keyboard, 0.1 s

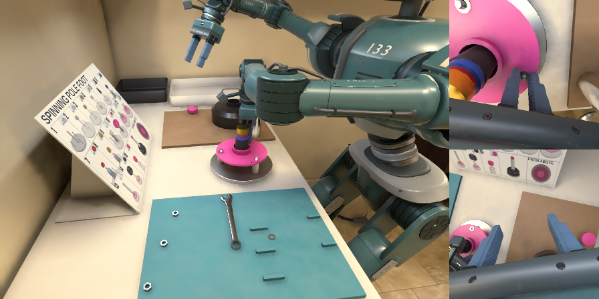R -94 204 879, -42 86 -28, -56 -1 83, 66. L 75 410 751, -1 100 0, 21 0 98, 14. Base. Camera 477, 0 52 86, 100 0 0

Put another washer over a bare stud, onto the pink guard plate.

L> z10
